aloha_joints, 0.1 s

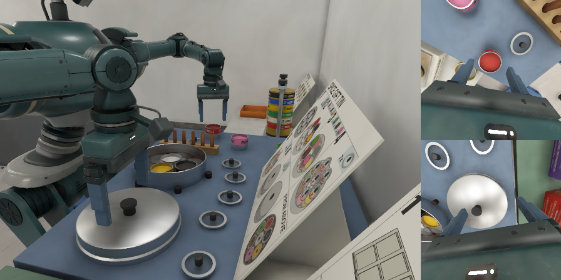R joints 103 73 -99 127 -84 91 -126, 348 -288 112, -1 0 -100, 0 -100 0, 110. L joints 108 77 -112 128 91 -84 -19, 346 309 76, 1 -1 -100, -94 -35 -1, 72. Torso joints 378. Base. Camera 587 -635 365, -24 90 -36, 97 26 0
[1.884, 1.339, -1.946, 2.228, 1.580, -1.460, -0.339, 0.66, 1.801, 1.273, -1.728, 2.222, -1.473, 1.583, -2.197, 1.00, 0.378, 0.000, 0.000, 0.000]

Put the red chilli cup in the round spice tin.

[1.878, 1.345, -1.948, 2.227, 1.574, -1.455, -0.362, 0.66, 1.802, 1.273, -1.728, 2.223, -1.473, 1.583, -2.197, 1.00, 0.378, 0.000, 0.000, 0.000]
